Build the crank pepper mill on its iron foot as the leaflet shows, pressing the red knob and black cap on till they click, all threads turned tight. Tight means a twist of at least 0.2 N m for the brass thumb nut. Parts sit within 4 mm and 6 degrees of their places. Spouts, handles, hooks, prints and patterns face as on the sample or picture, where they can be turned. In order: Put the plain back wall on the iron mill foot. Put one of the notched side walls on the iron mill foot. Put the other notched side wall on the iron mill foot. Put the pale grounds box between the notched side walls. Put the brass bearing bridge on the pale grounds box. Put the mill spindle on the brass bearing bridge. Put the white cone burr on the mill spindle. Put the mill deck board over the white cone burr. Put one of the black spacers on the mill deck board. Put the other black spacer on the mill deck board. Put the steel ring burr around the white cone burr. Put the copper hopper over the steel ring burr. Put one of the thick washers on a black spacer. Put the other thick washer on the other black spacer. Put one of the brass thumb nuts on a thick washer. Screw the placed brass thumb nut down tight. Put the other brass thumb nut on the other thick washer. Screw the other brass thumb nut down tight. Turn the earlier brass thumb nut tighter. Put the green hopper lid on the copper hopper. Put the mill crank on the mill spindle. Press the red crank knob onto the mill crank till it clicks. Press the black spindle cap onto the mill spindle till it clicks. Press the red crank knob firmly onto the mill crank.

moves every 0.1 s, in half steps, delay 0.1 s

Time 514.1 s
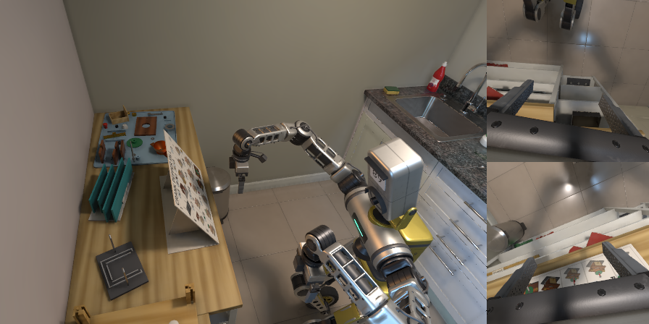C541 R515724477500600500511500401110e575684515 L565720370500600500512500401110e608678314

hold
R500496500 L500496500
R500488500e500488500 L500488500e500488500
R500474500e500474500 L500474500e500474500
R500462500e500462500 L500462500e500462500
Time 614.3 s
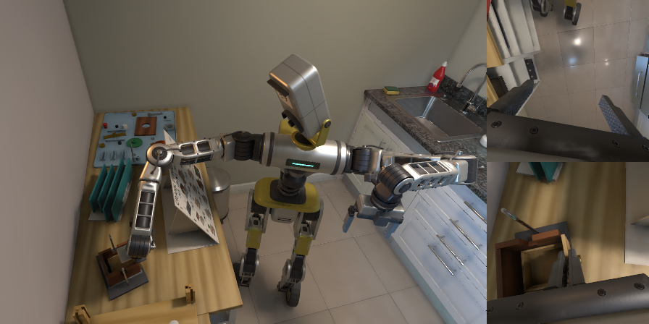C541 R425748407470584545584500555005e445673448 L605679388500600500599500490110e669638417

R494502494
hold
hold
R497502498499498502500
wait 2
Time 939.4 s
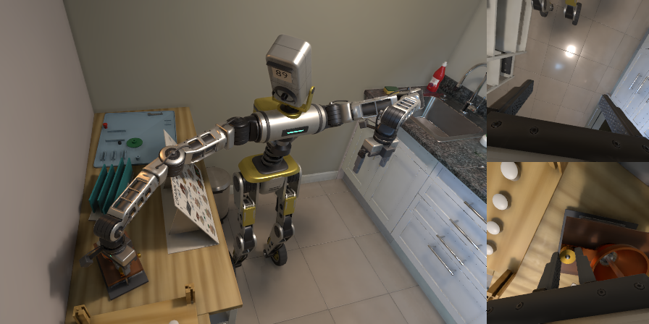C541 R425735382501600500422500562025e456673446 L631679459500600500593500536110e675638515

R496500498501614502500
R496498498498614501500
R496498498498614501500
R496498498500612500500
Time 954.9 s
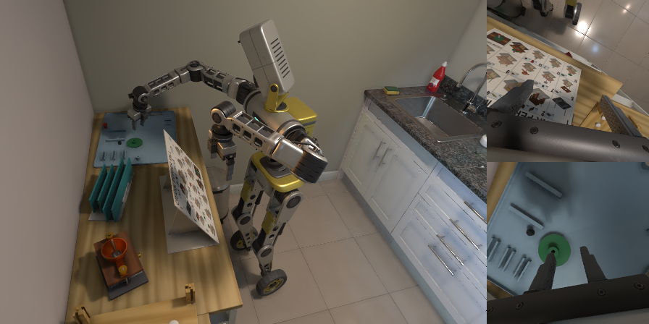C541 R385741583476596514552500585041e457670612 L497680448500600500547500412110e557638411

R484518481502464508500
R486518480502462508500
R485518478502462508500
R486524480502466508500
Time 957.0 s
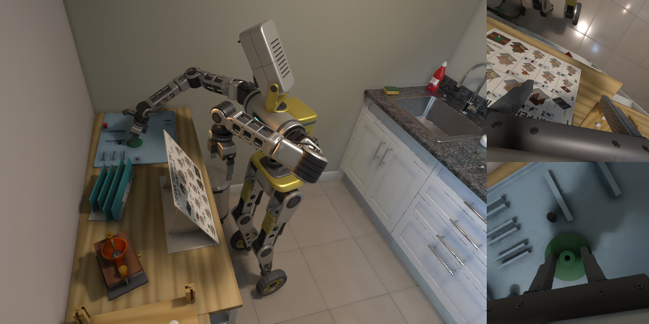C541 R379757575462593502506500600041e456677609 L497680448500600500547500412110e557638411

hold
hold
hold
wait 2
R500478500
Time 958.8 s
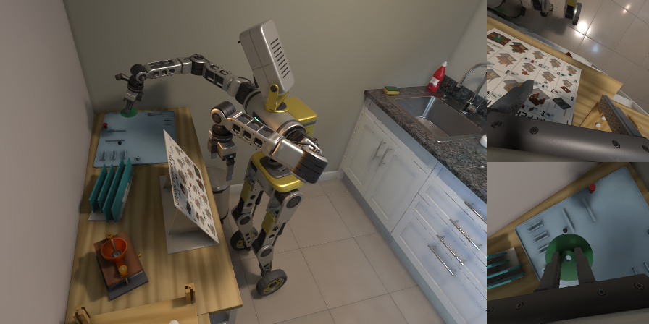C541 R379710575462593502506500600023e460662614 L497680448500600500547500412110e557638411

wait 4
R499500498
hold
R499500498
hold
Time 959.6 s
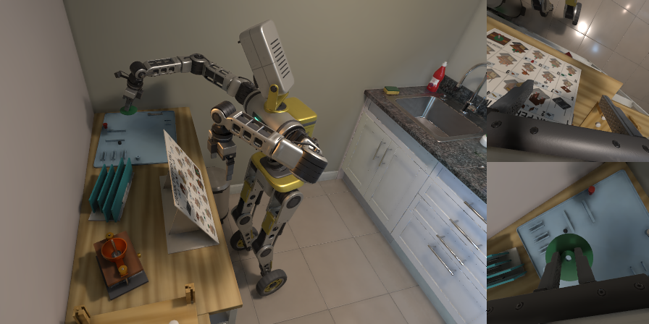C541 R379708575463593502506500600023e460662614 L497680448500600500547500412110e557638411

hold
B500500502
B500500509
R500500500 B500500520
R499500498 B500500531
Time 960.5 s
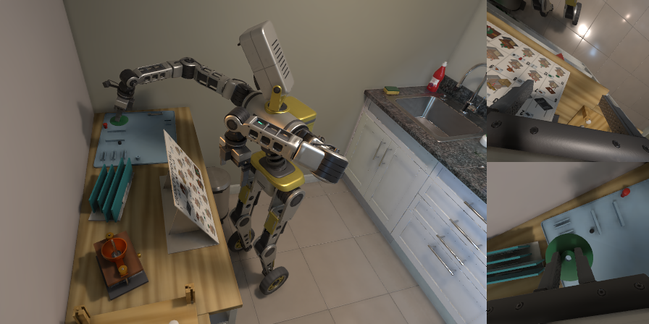C541 R374708548463593496492500600023e450662601 L509679440500600500559500420110e572638412

L502500499 B500500571
R500498500 B500500575
R500498498 B500500579
B500500581
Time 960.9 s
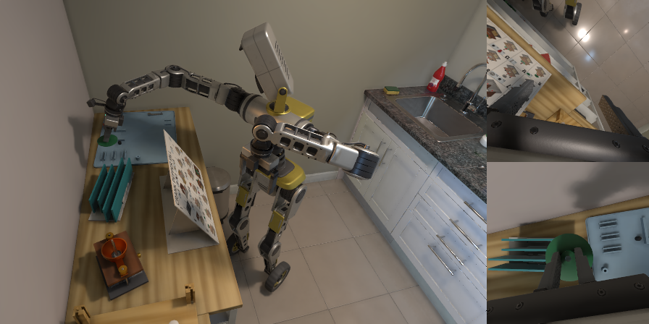C541 R374708509464593489471500596023e437662577 L529680432500600500575500434110e596638417

B500500582
B500500581
B500500579
B500500575
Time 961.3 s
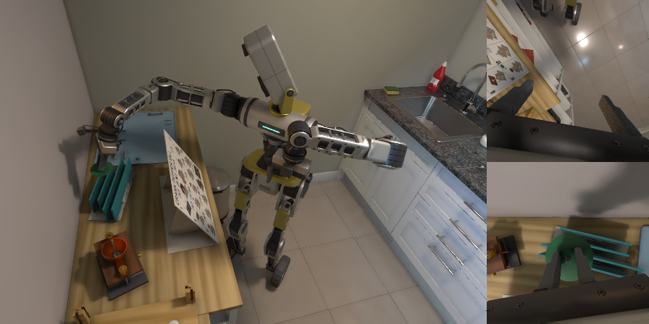C541 R384708465468593481448500586023e429662546 L554680428500600500589500454110e622638430

B500500570
R500500502 B500500564
B500500557
R499500502 B500500548
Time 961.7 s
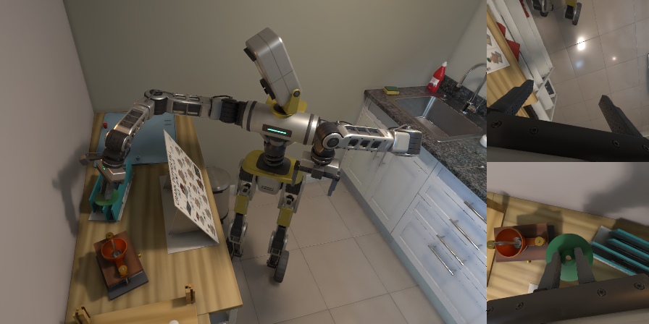C541 R401708431473593474432500573023e428662519 L574680429500600500596500473110e641638445

R499500502 B500500539
B500500530
L498500499 B500500520
R499500502 B500500509
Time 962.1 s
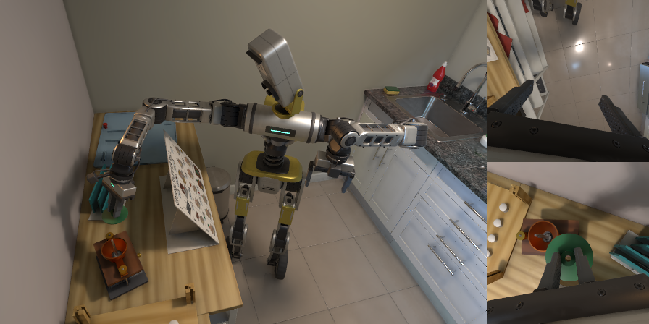C541 R412708415476593472425500566023e431662503 L585680432500600500599500484110e651638456

R496500503 L497500501
L497500501
hold
hold
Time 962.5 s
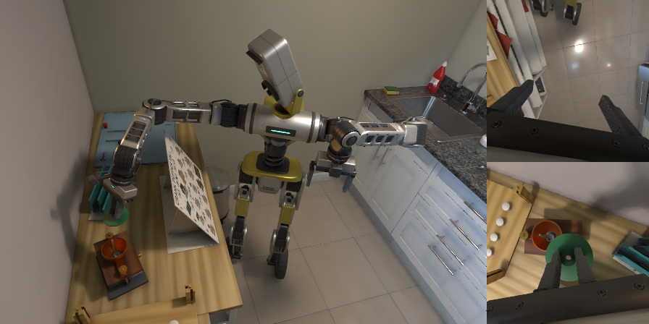C541 R412708414476593471424500565023e431662502 L585680432500600500599500484110e652638458

R502498479500510500500
R502496456500520500500
R503494437500528500500
R504494430502530501500
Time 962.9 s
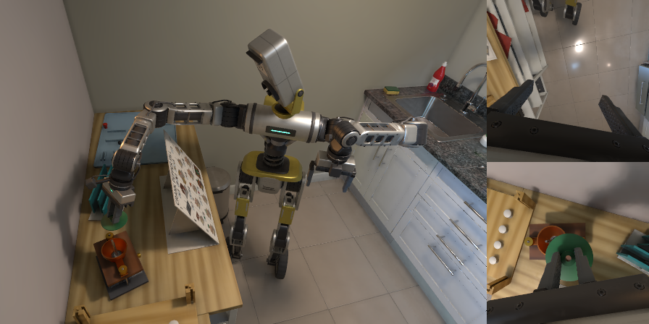C541 R413707408474593474431501572023e433661496 L585680432500600500599500484110e651638458

R504502439502528501500
R504512453499522502500
R500516473497512501500
R498512490
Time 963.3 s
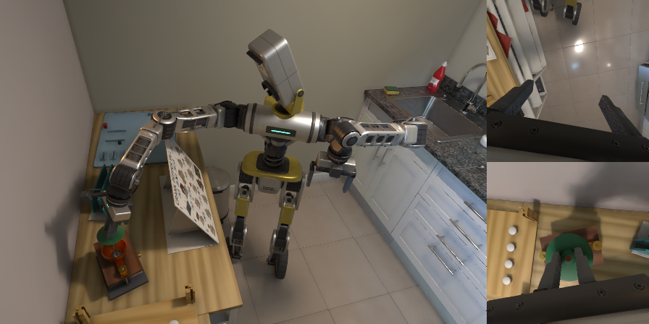C541 R414709396469593480445500583023e443660479 L585680432500600500599500484110e651638458

R498506499
hold
hold
hold
hold
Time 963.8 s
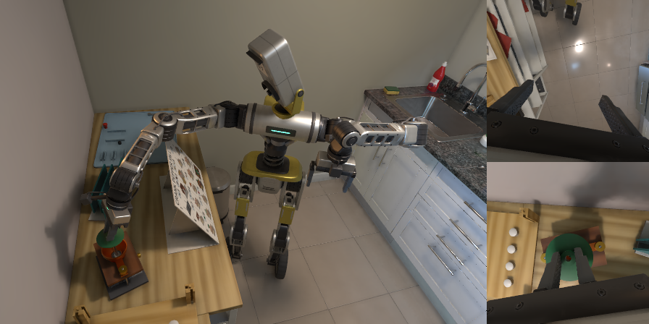C541 R413710396469593479445500584023e444661478 L585680432500600500599500484110e651638458

hold
R499498502
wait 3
R502508501
R504516502
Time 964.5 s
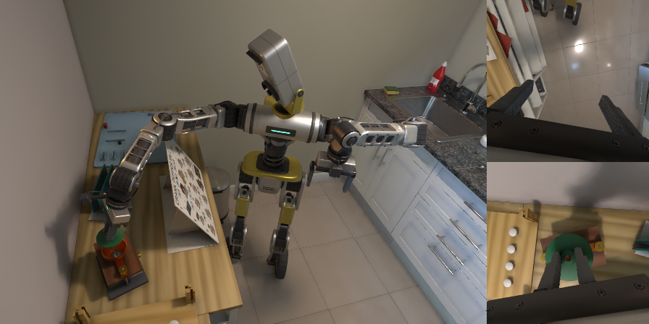C541 R413710396469593479445500584023e444661478 L585680432500600500599500484110e652638458

R501520503
R502518501
R502516501
R500514500
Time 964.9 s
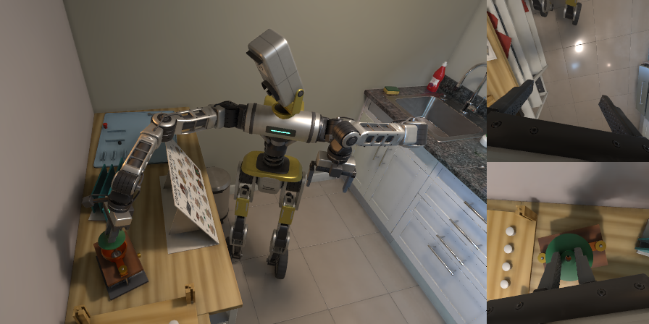C541 R414714396469593479445500584023e443663479 L585680432500600500599500484110e652638458

R498514499
R500512500
R500510500
R500508500
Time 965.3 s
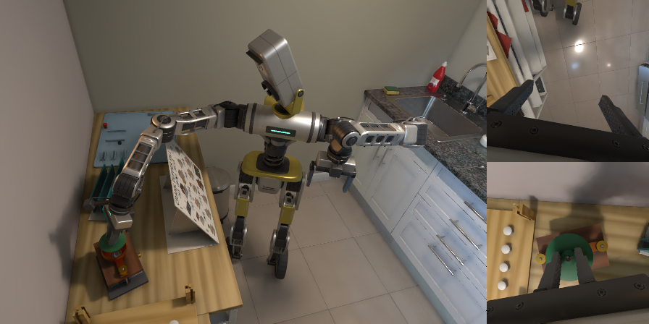C541 R414716396469593479445500584023e443664479 L585680432500600500599500484110e652638458

hold
hold
hold
R500508500
R500516500
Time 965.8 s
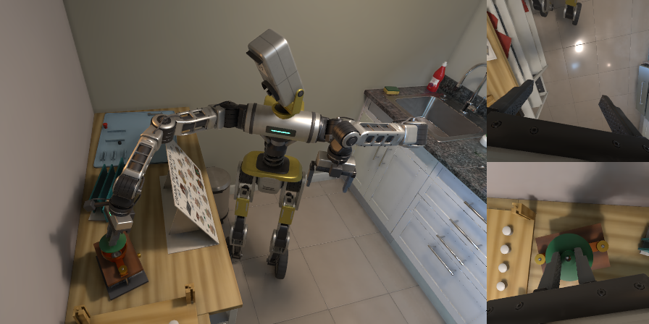C541 R414717396469593479445500584023e443664479 L585680432500600500599500484110e651638458

R498524499
R498526499
R498522499
R500514500
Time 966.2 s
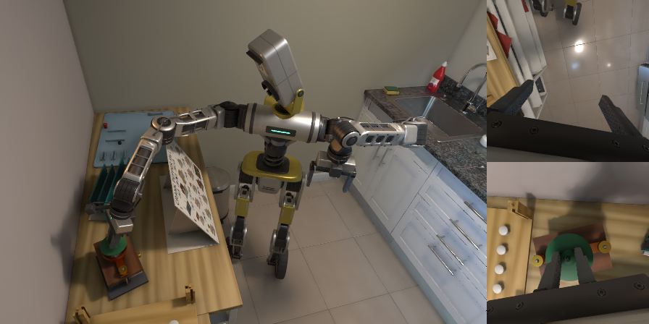C541 R413722396469593479445500584023e443666478 L585680432500600500599500484110e651638458

R500510500
R500510500
R500508500
R500506500
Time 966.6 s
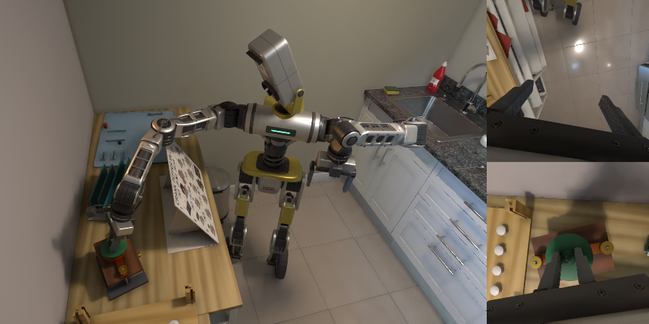C541 R413724396469593479445501584023e443667478 L585680432500600500599500484110e651638458

hold
R500500500
R500500500502500501500
hold
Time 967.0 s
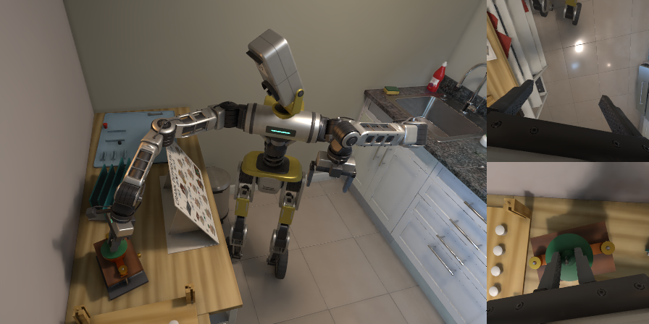C541 R413725396469593479445500584023e443668478 L585680432500600500599500484110e651638458

hold
R500500500500500500511
hold
hold
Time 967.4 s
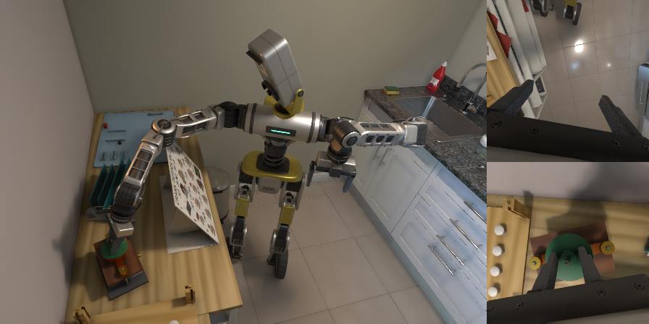C541 R413725396469593480445500584034e443668478 L585680432500600500599500484110e651638458

hold
R500498500
R500486500
R500470500
R500450500
R500438500
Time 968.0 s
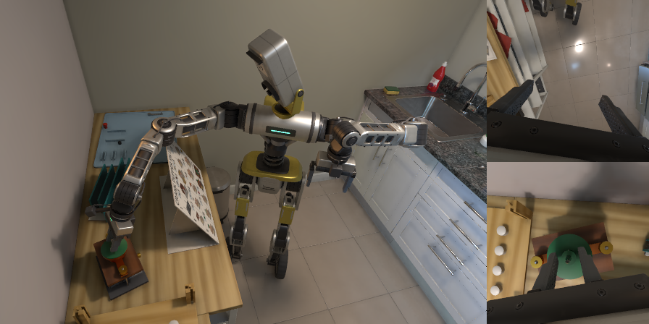C541 R413722396469593480445500584034e443666478 L585680432500600500599500484110e651638458

R501446498
R500464500
R500484500
R500494500
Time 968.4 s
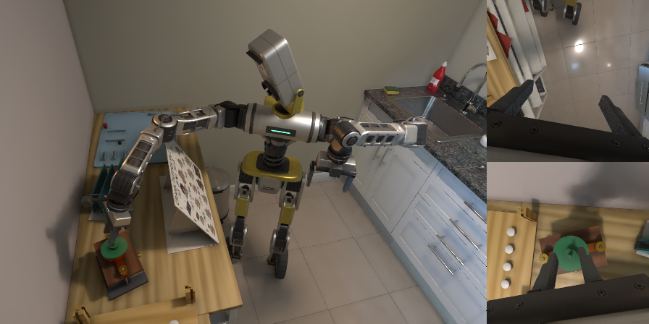C541 R413711396469593480445500584034e444662478 L585680432500600500599500484110e651638458

hold
hold
B500500499
B500500495
B500500486
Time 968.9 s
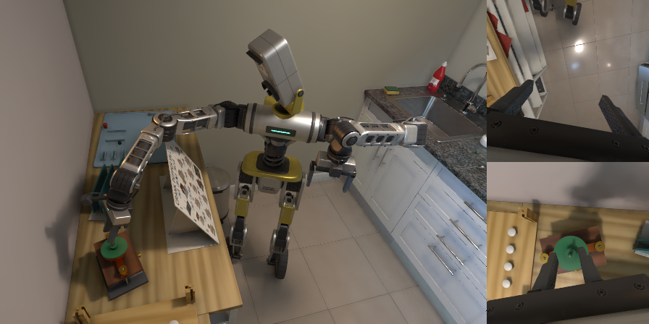C541 R413710396469593480445500584034e444662478 L585680432500600500599500484110e651638457

B500500475
R496500503 L497500501 B500500465
B500500456
B500500447
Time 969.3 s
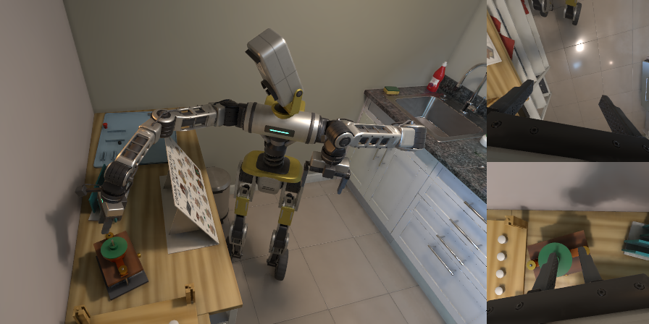C541 R405711406467593482451500587034e441662485 L579680430500600500598500478110e646638451

R499500502 L498500499 B500500439
B500500433
B500500428
R498500502 B500500423
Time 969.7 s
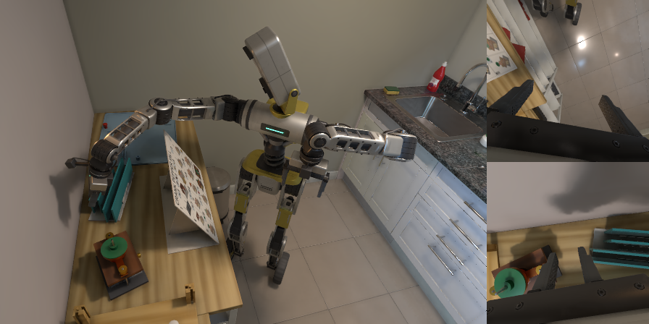C541 R385710435465593488467500594034e435662507 L561680428500600500592500461110e631638437

R500500502500502500500 B500500420
B500500419
R500500500 B500500419
B500500419
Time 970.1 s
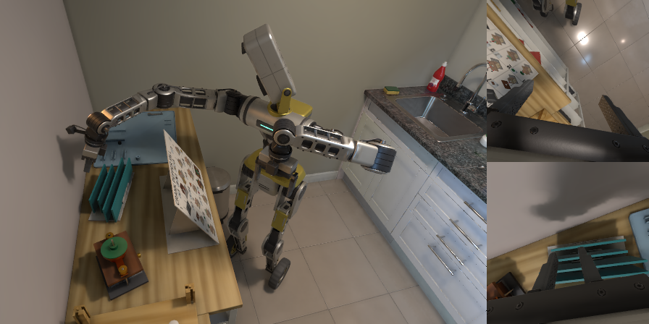C541 R368711478463593497491500600034e433662536 L537680430500600500581500441110e608638422

B500500422
B500500426
B500500431
B500500437
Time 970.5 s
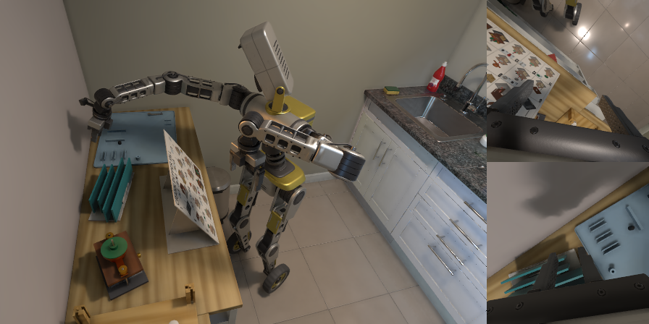C541 R361711523463593505514500599034e438662564 L515680437500600500565500424110e582638413

B500500445
R501500497 B500500453
B500500462
L502500499 B500500471
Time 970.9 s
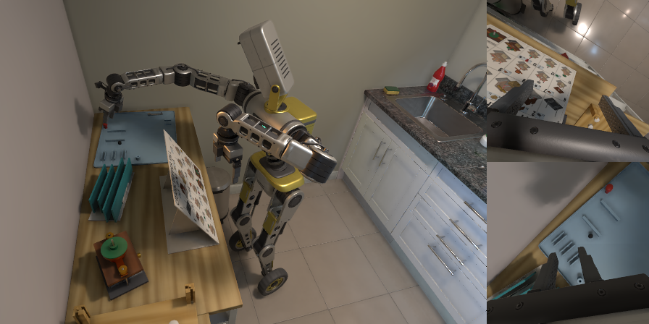C541 R363711556464593511530500595034e446662584 L500680446500600500551500414110e562638411

R499500498 B500500482
R498500496500498500500 B500500492
L501500497
hold
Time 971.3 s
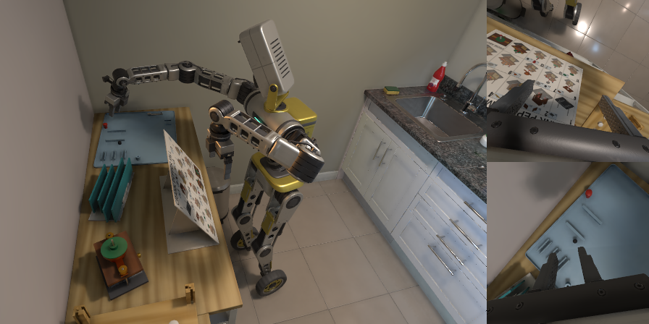C541 R365711567465593513536500593034e450662590 L495680450500600500546500411110e555638411

hold
R500500500
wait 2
R503506510
R506512524
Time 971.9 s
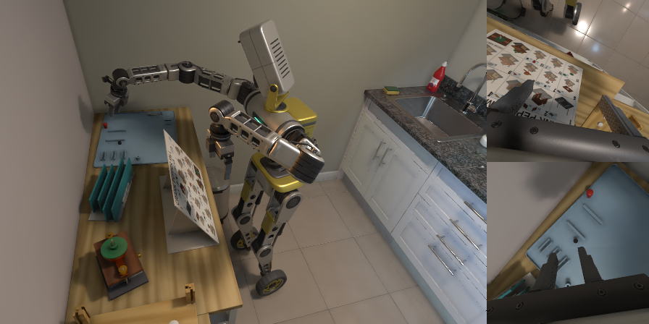C541 R365711567465593513535500594034e449662590 L495680449500600500546500411110e555638411

R509524549500498500500
R515532569
R519540585500498500500
R520544591500496500500
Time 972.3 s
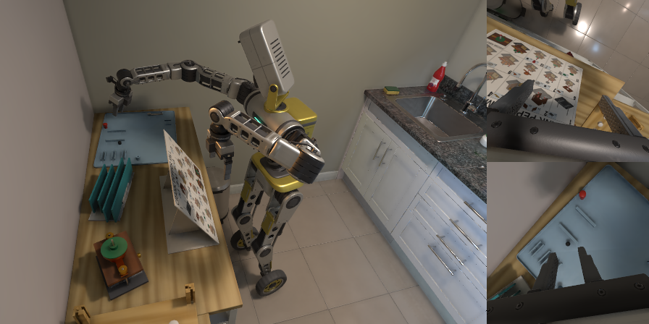C541 R367715576465593513534500594034e452664599 L495680449500600500546500411110e555638411

R519546594
R519546594500498500497
R521546593500498500500
R521546593500496500500
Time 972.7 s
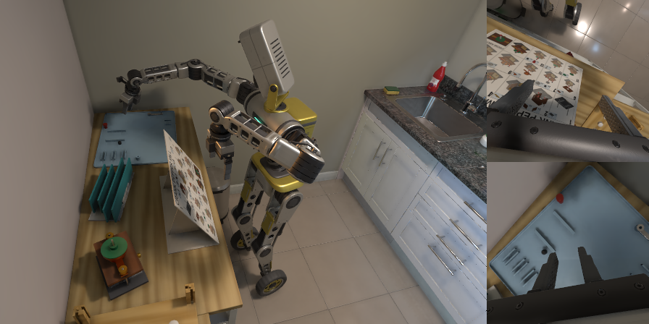C541 R371725596464593512532500595031e458668613 L495680449500600500546500411110e555638411

R521546593
R521546593500498500500
R521546593500498500500
R520546595500496500500
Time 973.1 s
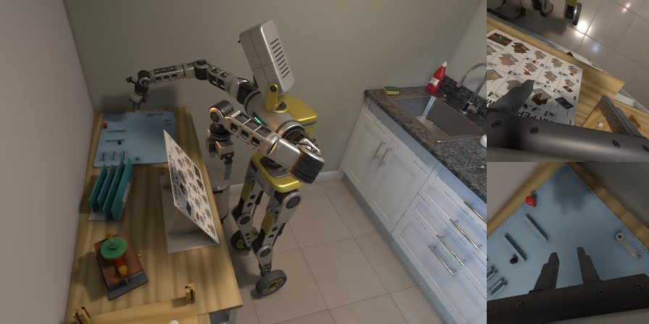C541 R375735616464593512530500595031e465673622 L495680449500600500546500411110e555638411

R520544595
R521546593500498500500
R518550583500498500500
R514550571500498500500
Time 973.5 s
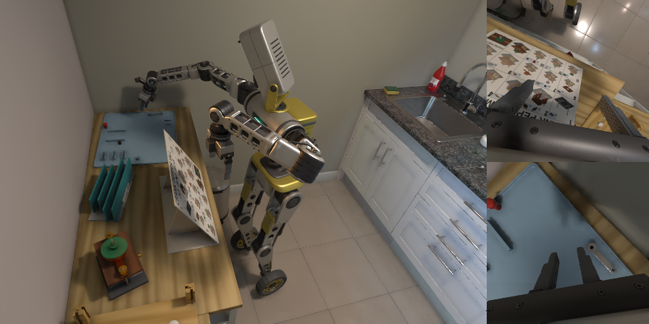C541 R380744636464593511528500596031e470676627 L495680449500600500546500411110e555638411

R508536541
R503520514
R500508500
hold
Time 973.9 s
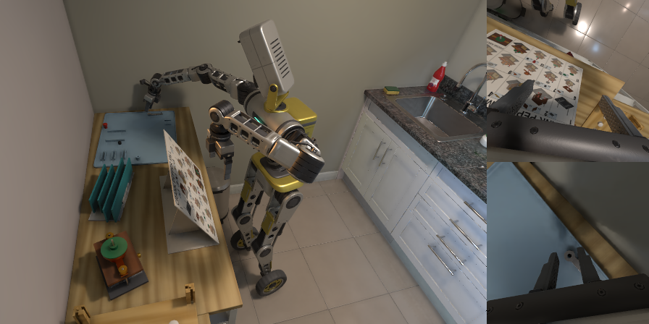C541 R382752646464593510527500596031e469679626 L495680449500600500546500411110e555638411

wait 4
R499500498
hold
R499500498
hold
hold
R502510499500496500500
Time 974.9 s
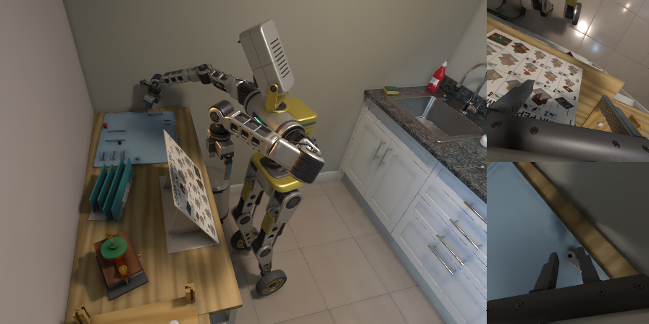C541 R382753645464593510528500596031e469679626 L495680449500600500546500411110e555638411

R502520499
R500524500500496500500
R500524500
R500518500
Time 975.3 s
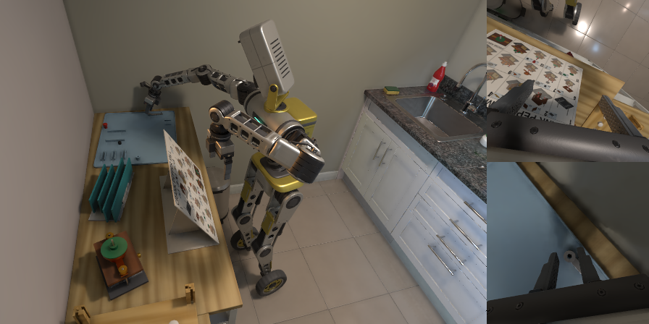C541 R382756645464593509525500597031e468681625 L495680449500600500546500411110e555638411

R500512500
R500506500
hold
hold
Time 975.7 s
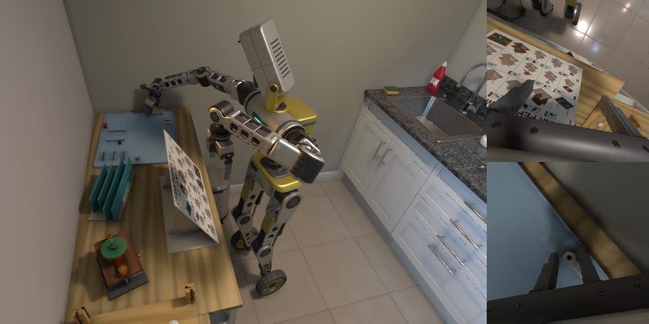C541 R382759645464593509525500597031e467682624 L495680449500600500546500411110e555638411

R500500500500500500469
hold
hold
hold
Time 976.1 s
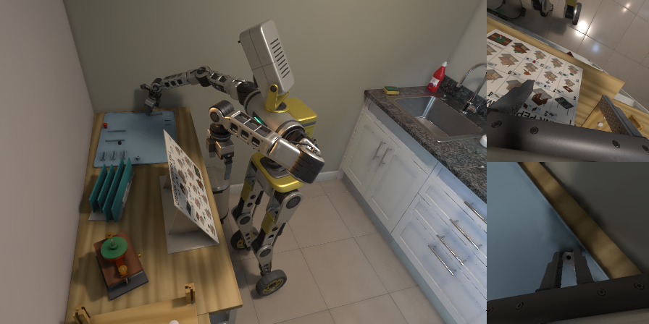C541 R382759645464593509525500597020e467682624 L495680449500600500546500411110e555638411

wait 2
R500478500
R498456496
R497442472
R490438442
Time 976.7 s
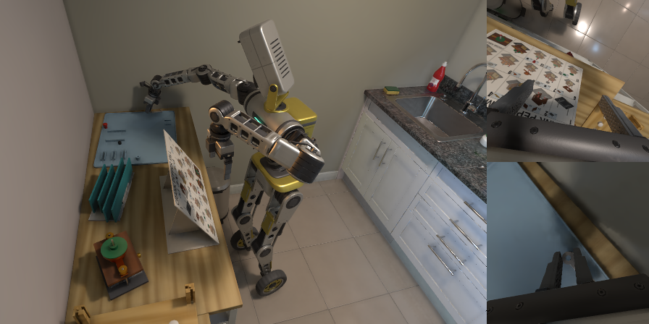C541 R382753644464593509525500597020e469680625 L495680449500600500546500411110e555638411

R486442420e502472504 Le500500500
R485448409
R486450406
R486450406
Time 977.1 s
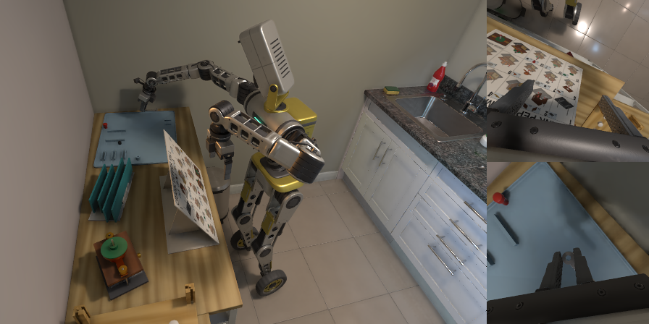C541 R379741627463593509525500597020e470675627 L495680449500600500546500411110e555638411

R483450405
R483452405
R485452404
R486452406
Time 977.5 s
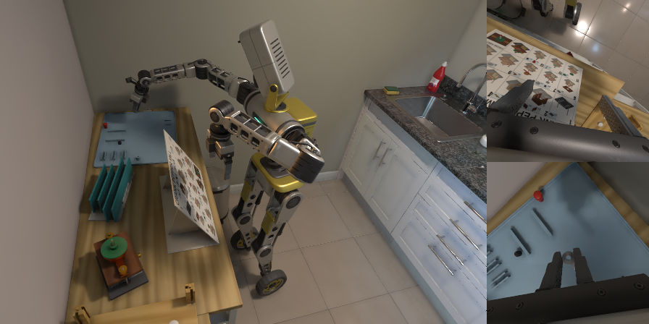C541 R375731607463593509525500597020e465672622 L495680449500600500546500411110e555638411

R485450404
R483450405
R484450407e467474445
R484452407e469472440
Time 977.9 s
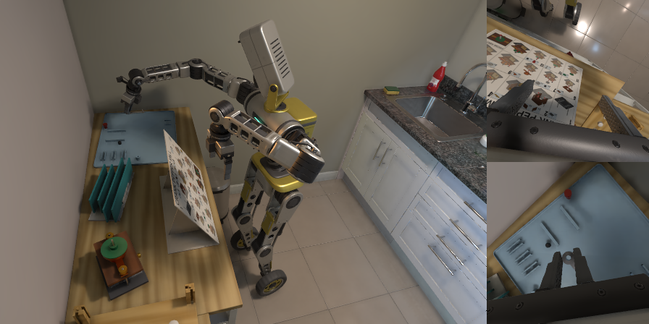C541 R372720587464593509525500597020e459668613 L495680449500600500546500411110e555638411

R486454412e473472439
R489460422
R491470444
R493482465
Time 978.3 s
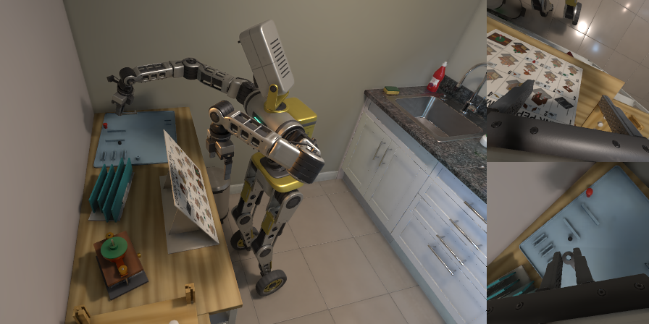C541 R369711569464593509525500597020e453662601 L495680449500600500546500411110e555638411

R496492484
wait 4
R501500502
hold
hold
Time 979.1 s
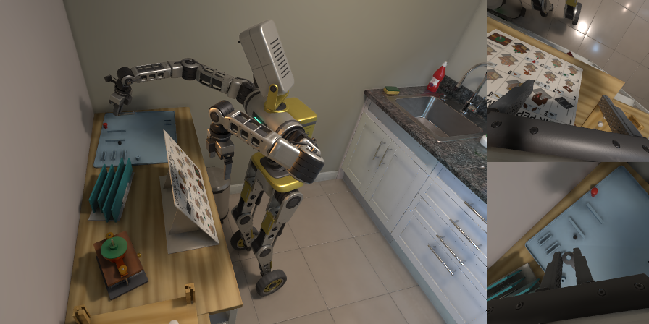C541 R369709566464593509525500597020e452661597 L495680449500600500546500411110e555638411

R500500500
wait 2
B500500502
B500500509
B500500519
B500500530
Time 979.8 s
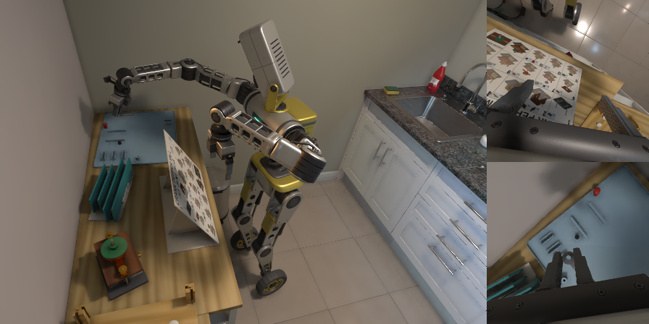C541 R368709563463593508523500597020e451661596 L497680448500600500547500412110e556638411

B500500540
R500500496 L502500499 B500500549
B500500556
B500500563
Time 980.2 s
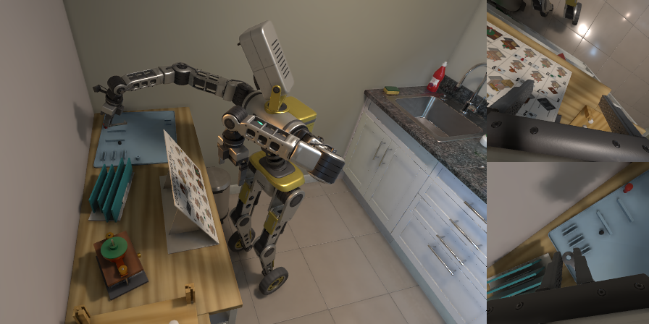C541 R365710539463593504511500599020e444661583 L507680441500600500558500418110e570638411

L502500499 B500500570
R499498498 B500500575
B500500578
B500500581
